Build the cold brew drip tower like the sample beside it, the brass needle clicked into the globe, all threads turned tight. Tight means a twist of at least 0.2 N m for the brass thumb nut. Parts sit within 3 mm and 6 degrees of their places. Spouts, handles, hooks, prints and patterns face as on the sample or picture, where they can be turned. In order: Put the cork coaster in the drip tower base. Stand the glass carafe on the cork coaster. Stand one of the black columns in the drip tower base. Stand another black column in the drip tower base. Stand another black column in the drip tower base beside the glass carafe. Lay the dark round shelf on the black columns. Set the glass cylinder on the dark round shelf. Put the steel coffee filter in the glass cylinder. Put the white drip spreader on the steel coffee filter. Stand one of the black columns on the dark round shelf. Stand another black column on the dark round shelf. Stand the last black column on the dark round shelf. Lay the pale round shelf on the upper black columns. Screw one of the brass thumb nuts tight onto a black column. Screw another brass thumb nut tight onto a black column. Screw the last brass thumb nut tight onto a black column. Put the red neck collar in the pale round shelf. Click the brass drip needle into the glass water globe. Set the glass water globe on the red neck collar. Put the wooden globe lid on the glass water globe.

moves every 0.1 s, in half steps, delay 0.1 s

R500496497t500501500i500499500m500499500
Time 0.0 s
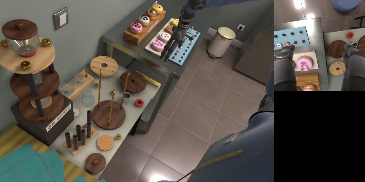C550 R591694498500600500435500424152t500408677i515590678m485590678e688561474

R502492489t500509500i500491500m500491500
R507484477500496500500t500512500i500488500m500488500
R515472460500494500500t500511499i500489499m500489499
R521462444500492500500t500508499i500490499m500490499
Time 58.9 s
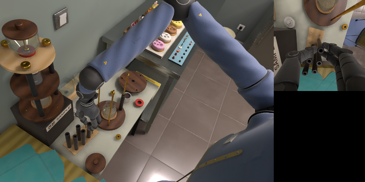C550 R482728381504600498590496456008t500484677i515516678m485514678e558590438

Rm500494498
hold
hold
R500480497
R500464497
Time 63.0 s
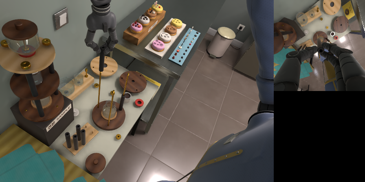C550 R489645425505600505591493540008t500484677i515516678m485513678e596534425

R500514497
hold
R501500496
hold
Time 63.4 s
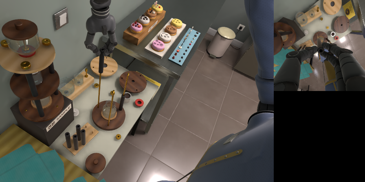C550 R489648426505600505591493540008t500484677i515516678m485513678e596535426

hold
R500514497
R500532497499500499500
R500550497494500497500
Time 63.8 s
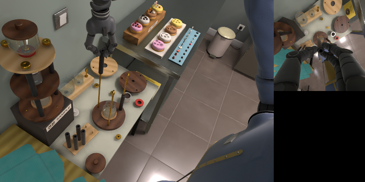C550 R489650425505600505591493540008t500484677i515516678m485513678e595536427

R500562500488500495500
R499570501480500493500
R499574501474500490500
R499576501473500489500
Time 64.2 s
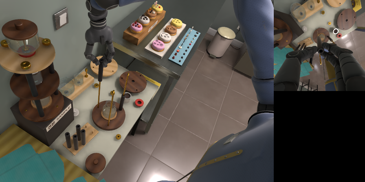C550 R489665426510599493591493541008t500484677i515516678m485513678e591545435

R499576501473500489500
R499576501473500489500
R500578500473500489500
R500578500475500489500
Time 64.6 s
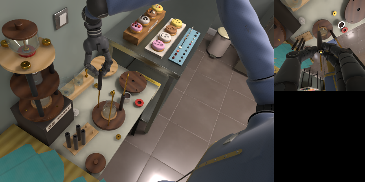C550 R489683426519594472590494542008t500484677i515516678m485514679e583561444

R500576500478500491500
R499576499487500494500
R501576499
R501576496
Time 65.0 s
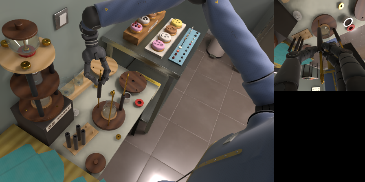C550 R488703427526588461590493543009t500484677i515516677m485514679e575579450

R501574496
R501570496
R501564496e487560518
R500548497e489552515
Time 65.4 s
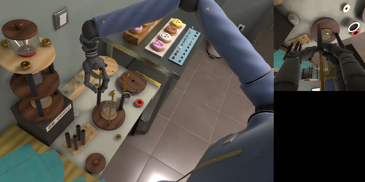C550 R488717427525588461590493543009t500484677i515516677m485514679e572588453

R500530497e490538508
R501520496
R501516496
R501508499
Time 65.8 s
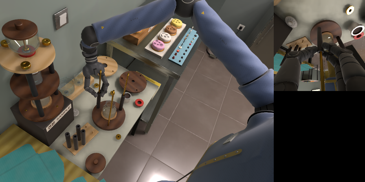C550 R488725427525588461590494543009t500484677i515516677m485514679e571596455

hold
R500498497
hold
Rt500506498i500496499m500495498
Rt500502499i500499499m500498499
Rt500499500i500501500m500501500
Rt500498500i500502500m500502500
Rt500497500i500503500m500503500
Rt500496499i500504500m500504499
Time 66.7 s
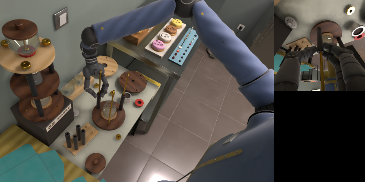C550 R488726427525588461590494543014t500481677i515518677m485517679e571596455

Rt500493499i500508500m500509499
Rt500495500i500505501m500506500
Ri500502501m500504500
hold
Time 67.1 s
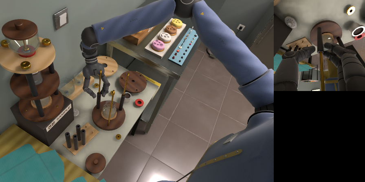C550 R488726427525588461590494543026t500475677i515524678m485524678e571597455

Ri500499500
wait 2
R496480504t500498500i500501500m500501500
R491460513
R486440522t500499500
R480426528
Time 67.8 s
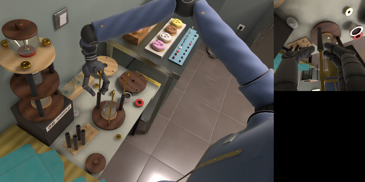C550 R487721429525588460590494543028t500474677i515524678m485525678e571594454

R476416532
R476412532
R477408528503494500500
R478402521504486501500
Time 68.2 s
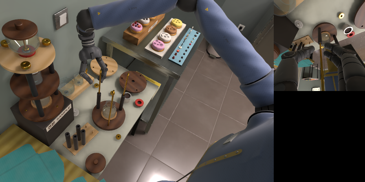C550 R482704436525588460590494543029t500474677i515525678m485525678e569584447

R479400505507478504500
R482400490510470507500e464442403
R489410479510466507500e466458410
R493426472510464507500e472466421
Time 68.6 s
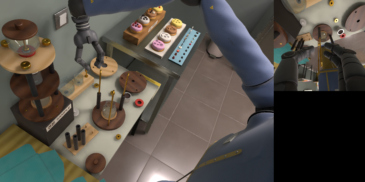C550 R478682439527591469582495557029t500474677i515525678m485525678e564569429

R497444468510464507500e487464437
R502458462509464508500e500460452
R509474454509464508500
R511486446508466510500e519470491
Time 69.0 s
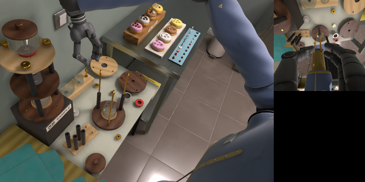C550 R477669433528595484564494577029t500474677i515525678m485525678e564558417

R515498438506466511500e523482513
R519510437505466510500e524486519
R521522432503466511500
R520528427503466511500
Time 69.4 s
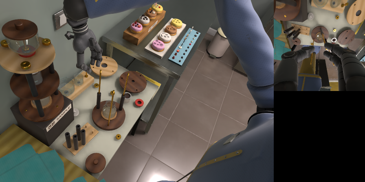C550 R480669420524597496541494591029t500474677i515525678m485525678e570551418

R516538420503466511500
R506544416502466513500
R496550412499466513500
R487554410498468511500
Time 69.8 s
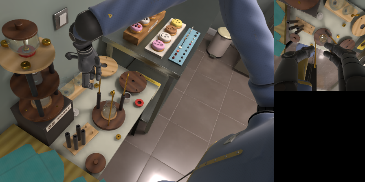C550 R483678404515599505516493598029t500474677i515525678m485525678e573549419

R476556413499472510500
R467556417499474510500
R459558420498476509500
R452558422498480509500
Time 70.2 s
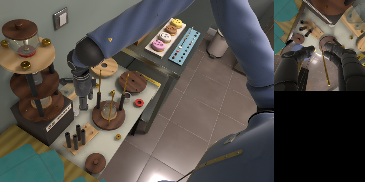C550 R477691385506600507494494600029t500474677i515525678m485525678e566554415

R447556428498484509500
R446558432499486507500e443564473
R453562447499488504500e446576489
R465566461499492504500e453582504
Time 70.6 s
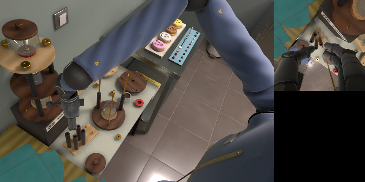C550 R465704369501600506480494598029t500474677i515525678m485525678e554565407

R480556477499496504500e467574519
R495538493e481552518
R500516500
hold
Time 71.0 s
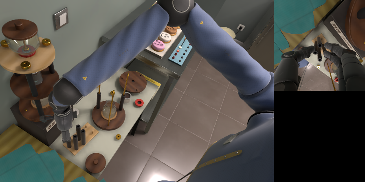C550 R460717364499600505476494597029t500474677i515525678m485525678e546579408

hold
R501498499
hold
hold
R501498501
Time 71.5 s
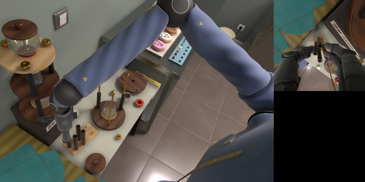C550 R460718364498600505476494597029t500474677i515525678m485525678e546579408

hold
R503498500
hold
hold
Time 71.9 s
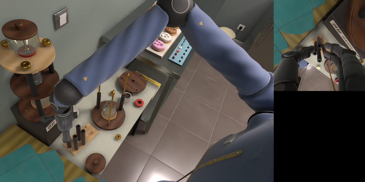C550 R460718364498600505476494597029t500474677i515525678m485525678e547579409

hold
R500510497500498500500
R500522497
R501532499
R501534499
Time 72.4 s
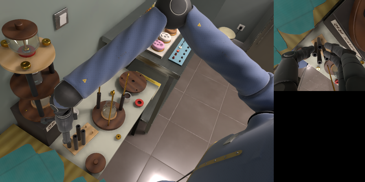C550 R460722364499600505475495597029t500474677i515525678m485525678e545582409

R501530499e489532509
R501522499e492534517
R503510500
hold
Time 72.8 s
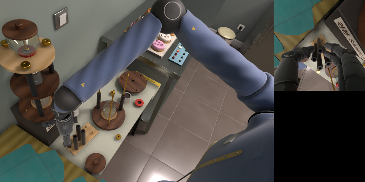C550 R460728364499600505476495597029t500474677i515525678m485525678e543588411

hold
hold
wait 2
Rt500505500i500494500m500494500
hold
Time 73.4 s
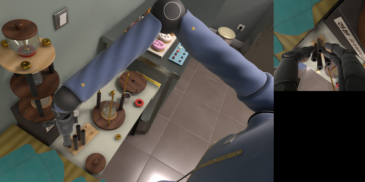C550 R460728364498600505475494597029t500474677i515525678m485525678e543588411

R501498499t500505500i500494500m500494500
Rt500505500i500494500m500494500
Rt500505500i500494500m500494500
Rt500505500i500494500m500494500
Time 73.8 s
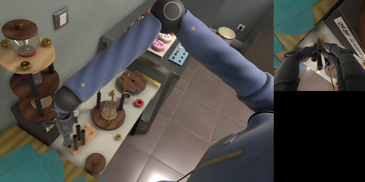C550 R460728364498600505475495597014t500481677i515517678m485517679e543588411

Rt500501500i500494500m500494500
Rt500502499i500498499m500498499
Rt500506498i500496498m500497498
Rt500509496i500495497m500495497
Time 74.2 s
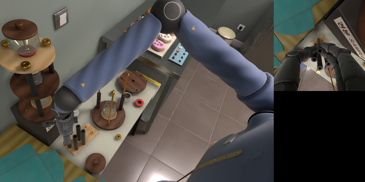C550 R460728364498600505475495597010t500481677i515514679m485513679e543588411

hold
Rt500509497i500493498m500494498
hold
hold
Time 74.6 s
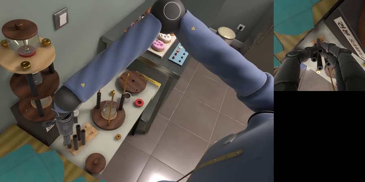C550 R460728364498600505475495597008t500483676i515514678m485513678e543588411

Rt500508497i500493497
R501496499
R501480499
R501462499
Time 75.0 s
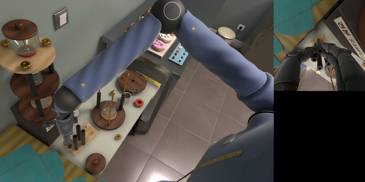C550 R460728364498600505475495597008t500483677i515514678m485513678e543588411

R501448499
R501438501
R500426508
R498414514
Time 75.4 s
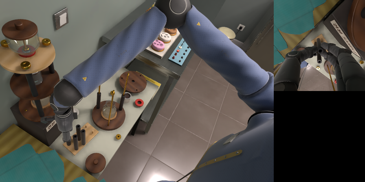C550 R460715364498600505475494597008t500483677i515514678m485513678e548578411

R501404525
R506398532500502500500
R516394530
R526396528500504500500
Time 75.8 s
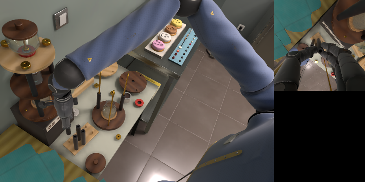C550 R460697369498600505476494597008t500483677i515514678m485513678e554569412

R535400527501504499500
R541402523501504499500
R548402519500506497500
R555406517500508497500
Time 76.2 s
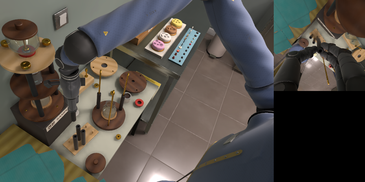C550 R468674376497600506479494598008t500483677i515514678m485513678e566555416

R559410515501510499500
R563412517501512499500
R565416521501518499500
R566418525500526497500
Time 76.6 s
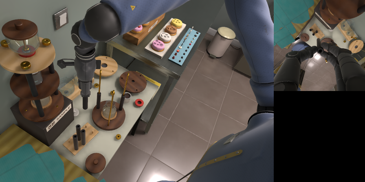C550 R482652381498600506488494599008t500483677i515514678m485513678e585540422

R564428528500532497500e562462512
R558438528501536499500e563452493
R552450528503538497500e555460493
R545460527503538497500e541476502
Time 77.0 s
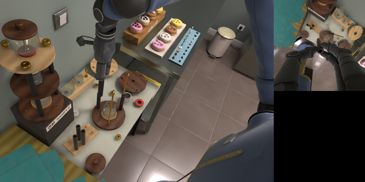C550 R496637388499600506513494599008t500483677i515514678m485513678e601530424

R540468528501538499500e542474495
R535474527501538499500e539474492
R535486524501536499500e526490507
R528500520501530499500
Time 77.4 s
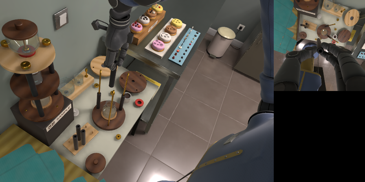C550 R505631394502600507541493591008t500483677i515514678m485513678e610526425

R516518512501518499500
R506528503
R500520497
R500504494501500499500
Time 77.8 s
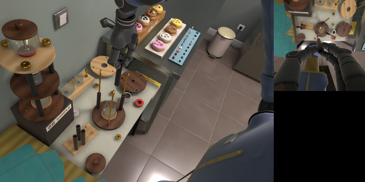C550 R509635397503600507551493586008t500483677i515514678m485513678e610528428

hold
R501496496500500500500
hold
hold
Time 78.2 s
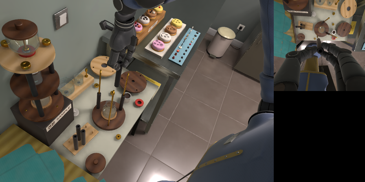C550 R508635397504600507551492586008t500483677i515514678m485513678e609528428

hold
hold
R500496494
R500496492
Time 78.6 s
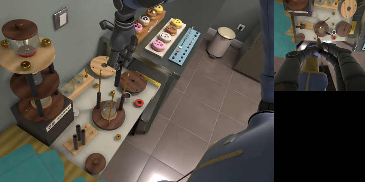C550 R508635397504600507551492586008t500483677i515514678m485513678e609528428

hold
hold
hold
R496510499499500501500
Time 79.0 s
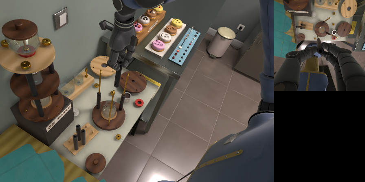C550 R508635396504600507551492586008t500483677i515514678m485513678e609528428

R490524499
R492528500499500501500
R494526497
R498522496
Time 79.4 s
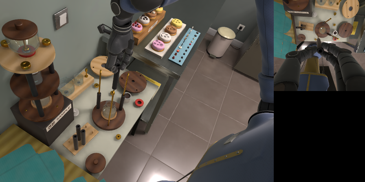C550 R507641397503600506551493586008t500483677i515514678m485513678e607531430

R501518496
R501516496
R501514496
R501514496
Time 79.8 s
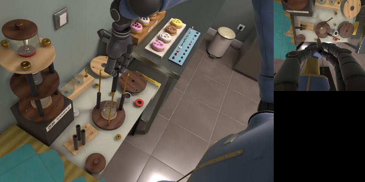C550 R507646397503600506551494586008t500483677i515514678m485513678e605534433

R500512497
R500506497
hold
hold
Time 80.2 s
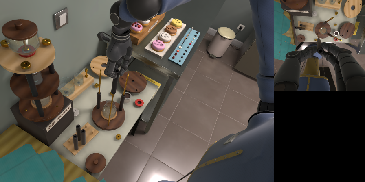C550 R506648397503600506551494586008t500483677i515514678m485513678e605535434

R500514497
R500534497
R500552497497500494500
R497562497494500489500e460536512
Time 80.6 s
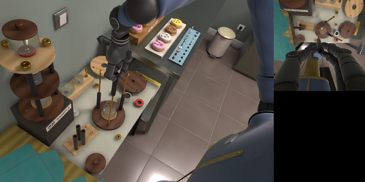C550 R507653397503600506551494586008t500483677i515514678m485513678e603537435

R496572499489500482500e447544508
R496574499486500477500
R496576499485500475500
R497578500485500475500
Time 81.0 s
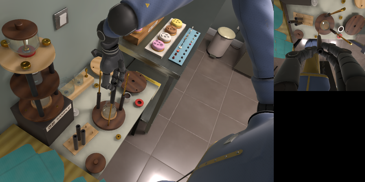C550 R506670397518598497550494586008t500483677i515514678m485514679e592546437

R497578500485500475500
R496578499487500475500
R497578497489500476500
R497576497488500481500
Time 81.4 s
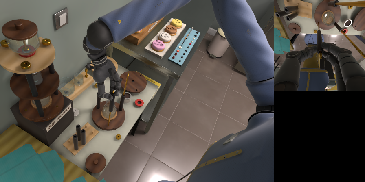C550 R505687398537592486549494587008t500483677i515514678m485514679e577560436

R500576497494500489500
R501578496498500496500
R503576497
R503576497
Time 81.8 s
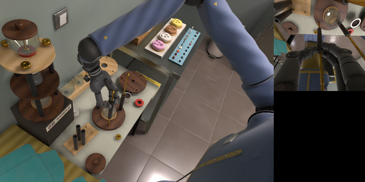C550 R505707398543588482548494587009t500483677i515514678m485515679e565576437

R501572496
R500562497
R500546497
R501530496
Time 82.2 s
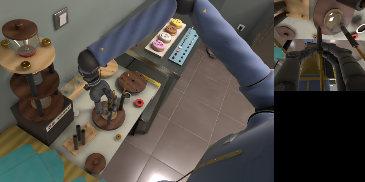C550 R505722398544588482548494587009t500483676i515515678m485515679e562586439

R500520497
R500518497
R500510497i500493498m500491496
Rt500507498i500494499m500492497
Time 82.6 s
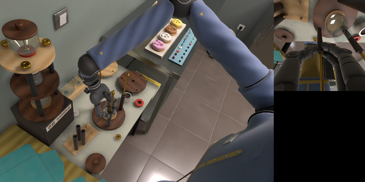C550 R505726398543588482548494587009t500483676i515515678m485515679e561588440

Rt500506498i500495499m500493497
Ri500494498
Rt500505498i500495499m500494498
Rt500502499i500498499m500498499
Rt500499500i500501500m500501500
Rt500498500i500502500m500502500
Rt500497500i500504500m500503500
Rt500496500i500504500m500504500
Rt500494500i500508500m500509499
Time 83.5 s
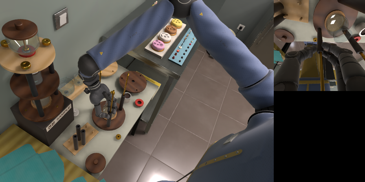C550 R505726398543588482548494587014t500481677i515517678m485518680e561588440

Rm500507499
Ri500504500m500503499
hold
hold
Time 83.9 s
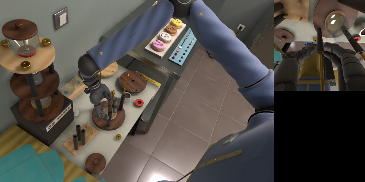C550 R505726398543588482548494587027t500475677i515524678m485524678e561588440

hold
hold
hold
R501498499
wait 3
R493482502
R482464505
R471444509
